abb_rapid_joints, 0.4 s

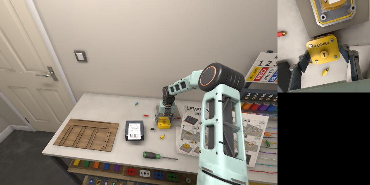R joints 13 60 25 85 -33 43 19, 590 39 36, 0 0 -100, 13 -99 0, 87. Torso joints 446. Base. Camera 6 146 773, 77 10 -64, 13 -99 0
MoveAbsJ [12.8,59.7,25.2,85.4,-33.0,42.6,18.8], vmax, fine, tool0;
g_MoveTo 87.2;
Set_torso [445.8];
Set_base [0.0,0.0,0.0];

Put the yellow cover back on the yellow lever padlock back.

MoveAbsJ [15.0,56.7,29.0,81.6,-31.8,50.1,16.2], vmax, fine, tool0;
g_MoveTo 77.7;
Set_torso [446.8];
Set_base [0.0,-0.2,0.0];
